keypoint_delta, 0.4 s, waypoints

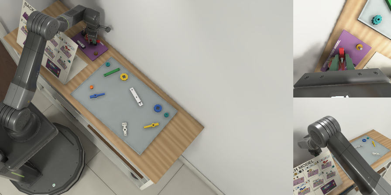R -155 1461 963, 0 100 1, -15 1 -99, 20. Base. Camera 2376, 10 92 37, 99 -11 0

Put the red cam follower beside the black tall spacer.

R500519500502501509499500490 B500500500
